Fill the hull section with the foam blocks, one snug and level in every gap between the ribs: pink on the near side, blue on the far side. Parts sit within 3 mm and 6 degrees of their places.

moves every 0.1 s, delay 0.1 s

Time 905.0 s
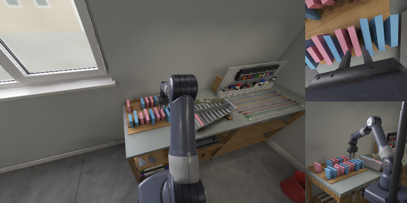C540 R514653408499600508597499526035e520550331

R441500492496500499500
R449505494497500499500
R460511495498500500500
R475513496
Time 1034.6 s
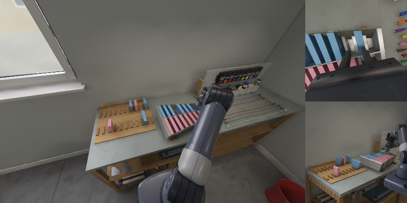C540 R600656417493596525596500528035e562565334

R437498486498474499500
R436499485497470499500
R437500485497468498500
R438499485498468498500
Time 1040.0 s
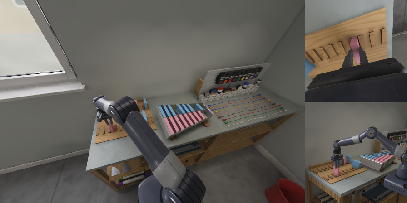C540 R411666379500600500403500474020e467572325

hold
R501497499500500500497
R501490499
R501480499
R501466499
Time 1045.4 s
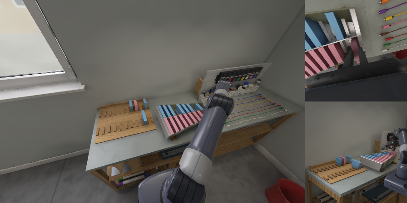C540 R619653407500600500597500526018e571578338

R499519502
R499510501
R499504500500500500513
hold
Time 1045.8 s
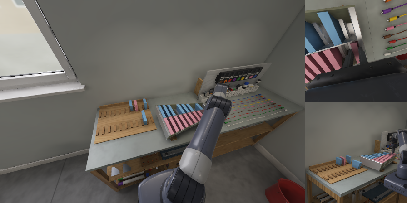C540 R619660408500600500597500526019e571582339

hold
hold
hold
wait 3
R498499498
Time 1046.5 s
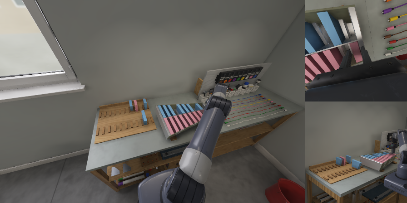C540 R619661408500600500597500526031e571582340

hold
R498499499
hold
hold
R500491499
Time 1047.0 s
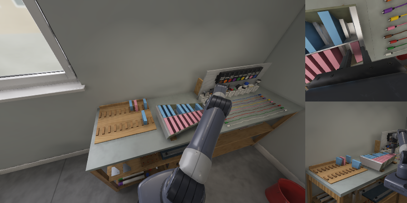C540 R618661407500600500597500526031e571582339

R497483500500500500503
R482481503501500500500
R465483507
R451489511502500500500
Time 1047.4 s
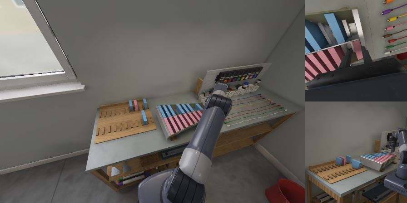C540 R615655408500600501597500526034e569578339

R442496513503500501500
R439499514503500501500
R437499515504500501500
R438499514504500501500
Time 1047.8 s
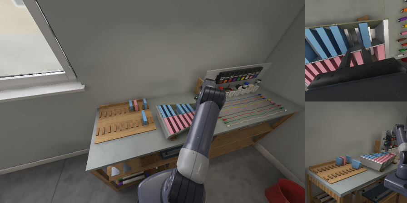C540 R595653413499600504597500526034e556567339

R438499514503500502500
R439499514503500502500
R438499514504500501500
R438499514504500501500
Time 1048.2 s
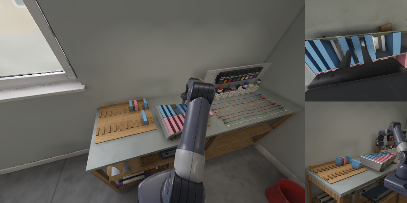C540 R565653421498600510597500526034e544562340

R438499514504499501500
R439499515504499502500
R440499514503500502500
R439499514503500501500
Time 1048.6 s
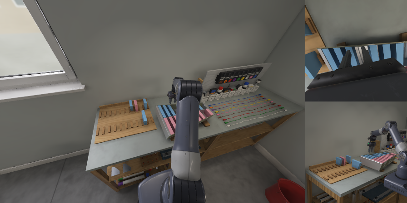C540 R538653428496599515596499527034e531561341

R438499514504500501500
R439499514504500501500
R439499515504500502500
R440499514504500502500
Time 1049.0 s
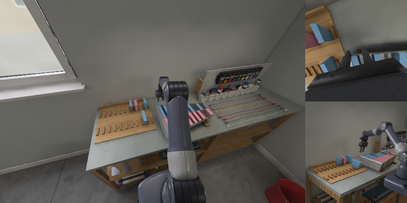C540 R510653435495598520596499526034e519564344

R441500513504500501500
R448504512
R458509510501500501500
R474512506501500501500
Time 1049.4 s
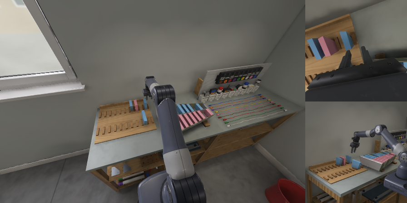C540 R485654441494597525597499526034e506572347

R488513502
R497508500
R500502500
hold
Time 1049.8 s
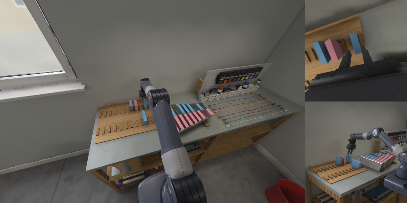C540 R477659443494597525597500526034e502578349

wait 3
R502499499
hold
R502499499
hold
